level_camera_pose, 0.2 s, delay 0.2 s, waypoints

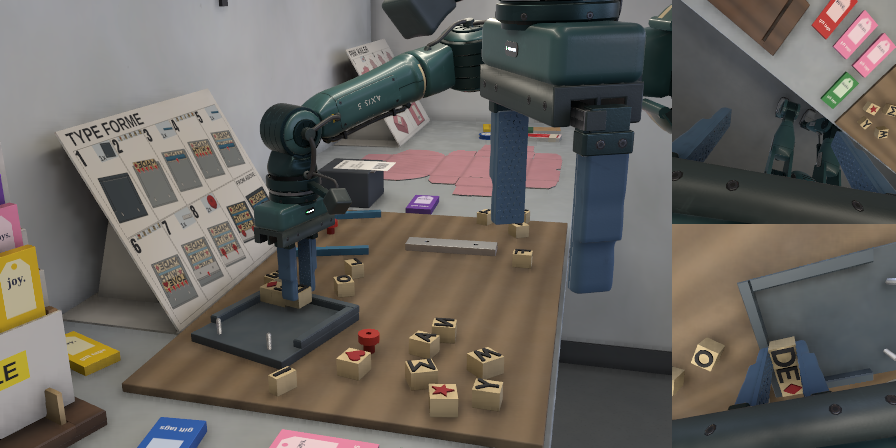R -61 377 936, 0 100 0, -57 0 -82, 27. L 118 142 426, 0 100 0, -14 0 99, 110. Base. Camera 430, -1 30 95, 100 3 0
R485594484500600500443500418027 L529535356500600500486500599110 B500500500

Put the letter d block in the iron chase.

R485595485500600500443500418018 L529535356500600500487500599110
